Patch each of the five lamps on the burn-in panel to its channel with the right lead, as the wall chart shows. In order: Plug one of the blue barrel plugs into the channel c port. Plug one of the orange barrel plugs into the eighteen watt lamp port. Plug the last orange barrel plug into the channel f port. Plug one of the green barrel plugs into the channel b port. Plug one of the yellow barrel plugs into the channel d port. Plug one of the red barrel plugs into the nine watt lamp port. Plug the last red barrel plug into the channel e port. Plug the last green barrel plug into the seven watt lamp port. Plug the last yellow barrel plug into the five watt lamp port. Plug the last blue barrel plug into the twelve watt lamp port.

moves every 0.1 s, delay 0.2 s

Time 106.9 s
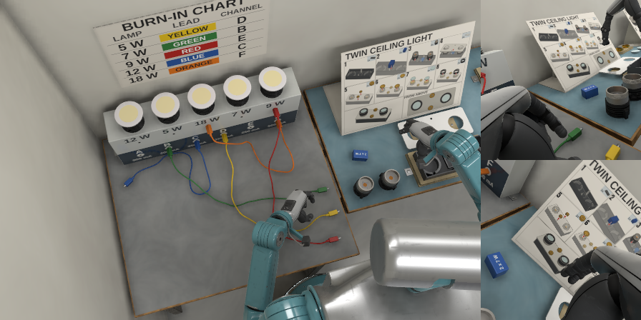C569 R627823386502600493474508596096t515488623i521606624m504606625e676817328 L554842345557582506488516402017t516476624i516430625m507456574e511830253

L506512476495487486500
L506512475495487486500e516486460
L506511475496488486500e508483462
L506511475496488487500e508481465
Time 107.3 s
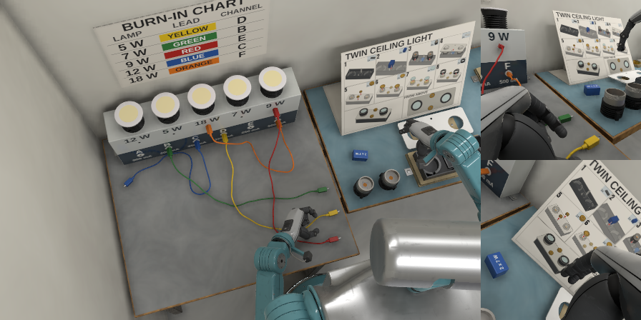C569 R627823386502600493474508596096t515488623i521606624m504606625e676817328 L556846334571569513510508401017t516476624i516430625m507456574e519827235

L507510475497492491500e508482470
L507508476498496495500
L504505485
hold
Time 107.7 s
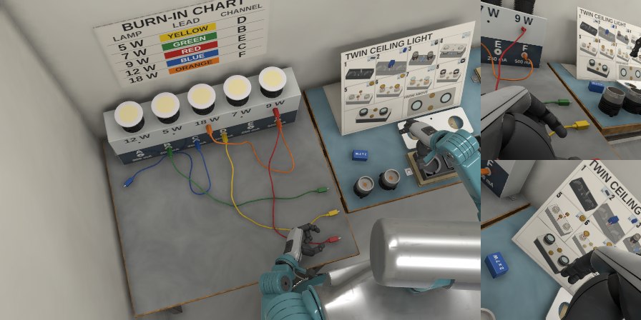C569 R627823386502600493474508596096t515488623i521606624m504606625e676817328 L559850324579558520525500403017t516476624i516430625m507456574e523819220

hold
hold
L510505504
L518510508500501500500e506508510
L519513510e500509512
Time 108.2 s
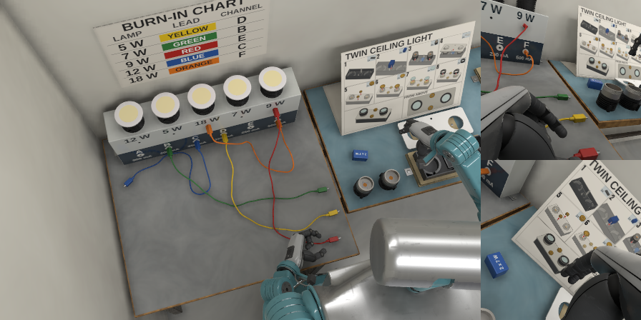C569 R627823386502600493474508596096t515488623i521606624m504606625e676817328 L560851322579557520525500403017t516476624i516430625m507456574e523817217

L515514508500501500500
L511514505
L507511503
L503506501
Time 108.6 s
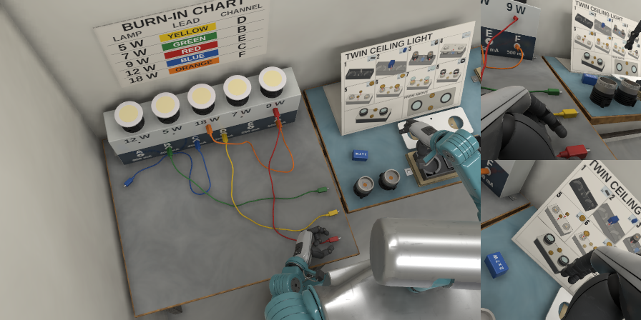C569 R627823386502600493474508596096t515488623i521606624m504606625e676817328 L567856325580557519524500403017t516476624i516430625m507456574e525820221

hold
Lt499497500i500503500
L500502500t500491498i501509498m500500497
Lt500484496i501515496
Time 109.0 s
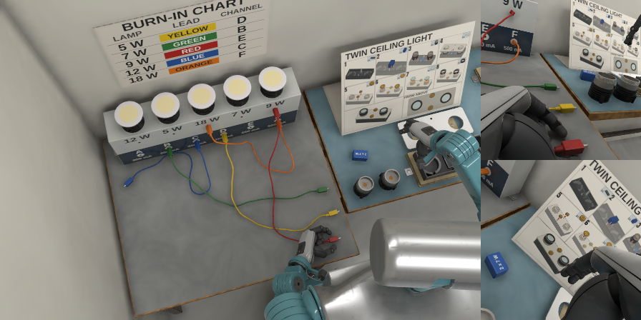C569 R627823386502600493474508596096t515488623i521606624m504606625e676817328 L569859326580557519524500403017t516476624i516431625m507456574e525821222

Lt500484496i501515496m500500497
Lt500482494i502516494m500500497
L499501500t500486496i502513496m500500497
Lt501484494i503515494m500500497
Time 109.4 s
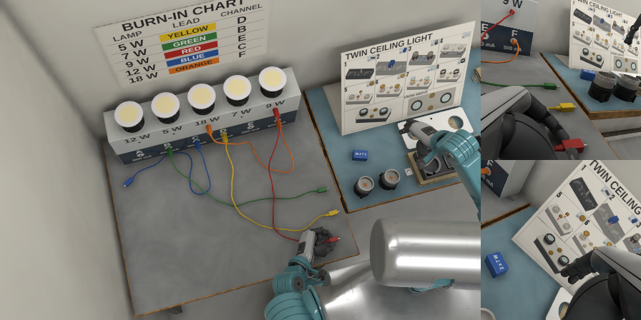C569 R627823386502600493474508596096t515488623i521606624m504606625e676817328 L569859326580557519524500403002t517465622i516441623m507456571e525821222

Lm500500497
Lt500481493i502518493m500500497
L500501500m500500497
Lm500500497
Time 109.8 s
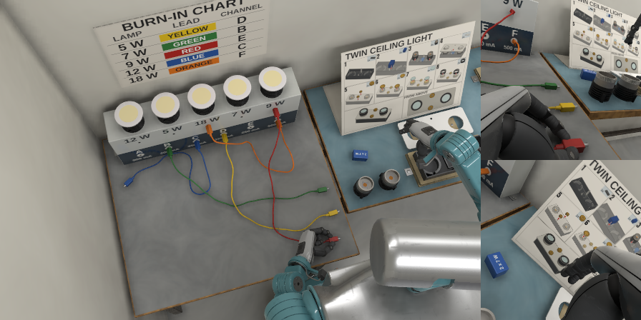C569 R627823386502600493474508596096t515488623i521606624m504606625e676817328 L569859326580557519524500403001t518464622i518441623m507456567e525821222

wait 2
Lt501481493i503519493m500499499
hold
L500500500
L498493505499499500500e501501502
L496483511499496498500e502502504
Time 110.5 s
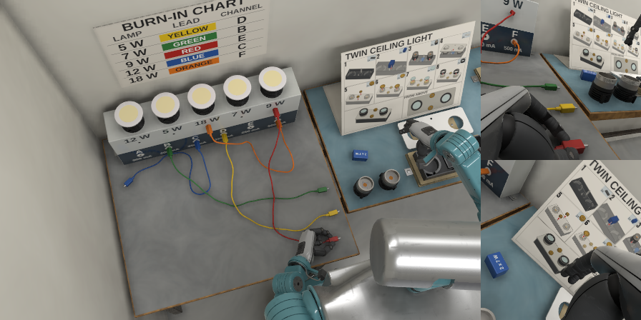C569 R627823386502600493474508596096t515488623i521606624m504606625e676817328 L569859326580557519524500403001t517465623i516442624m507455563e525821222

L491478517498490495500t501487496i503513495e506503505
L486479520496485493500t500494499i501506498e511504506
L481482523495483492500e512505508
L479486524495483491500t500492497i501507497e511506511
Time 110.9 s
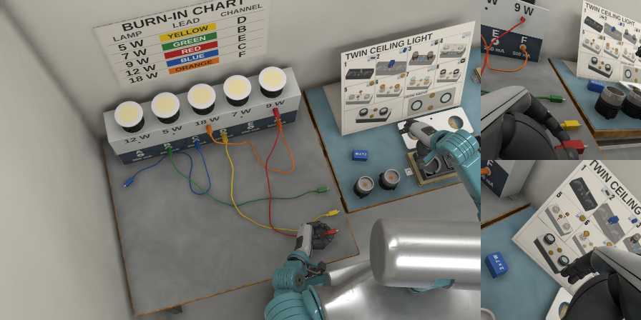C569 R627823386502600493474508596096t515488623i521606624m504606625e676817328 L566852331580554526533496406001t516465623i516441624m507455563e526822224

L478489524495483491500t501489496i502510496e510506513
L478492524495483492500t501487495i502513495e509507515
L477494525496483492500t501489496i502511496e509508518
L477497526496483492500t500493498i501508498e509508520
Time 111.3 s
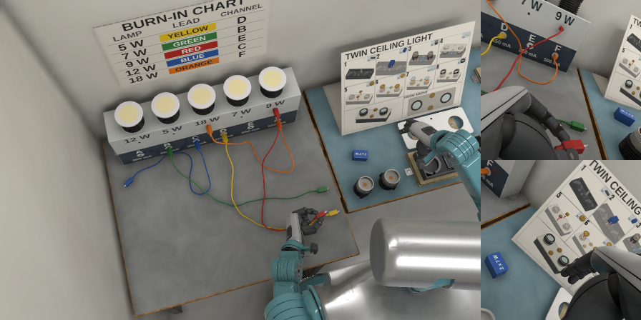C569 R627823386502600493474508596096t515488623i521606624m504606625e676817328 L557846342578546542554483418002t516465623i516441624m507455563e531824228

L477498526495483491500t500494498i501506498e508508522
L477498525495482491500t501493498i501508497e507508523
L477499525495482492500e506508524
L478500526495483492500t501490497i502511496e505507527
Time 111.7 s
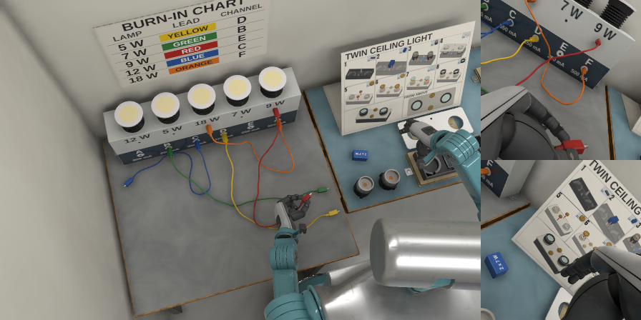C569 R627823386502600493474508596096t515488623i521606624m504606625e676817328 L547845354571540557570470435002t516465623i516441624m507455563e534828236

L478500526495483492500t500491497i501508497e503506528
L478500526495483492500t501489497i502510497e501505529
L477501526495483492500t501487496i502512496e499505531
L477501526495483492500t501490497i502510497e497504532
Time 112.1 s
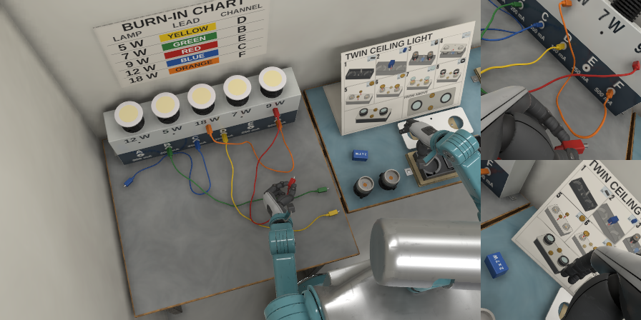C569 R627823386502600493474508596096t515488623i521606624m504606625e676817328 L537844366560537571579457457002t516465623i516441624m507455563e535831248

L478501526495482492500t501492497i501509497e494503533
L478500527496482492500t501490497i501511496e491501534
L478501527496483492500t502488496i502513495e490499535
L478501527495483491500t501490497i501510496e488497537
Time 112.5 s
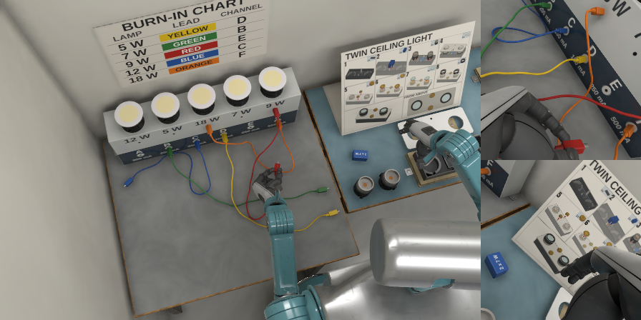C569 R627823386502600493474508596096t515488623i521606624m504606625e676817328 L527845377545536582581444481002t516465623i516441624m507455563e534833261

L480503528495483491500t501487495i502513495e487495538
L482504529495483492500t501483494i503516494e486493539
L486505530495485493500t501481493i503518493e485490539
L488506529496488494500t502479491i504521491e485488536
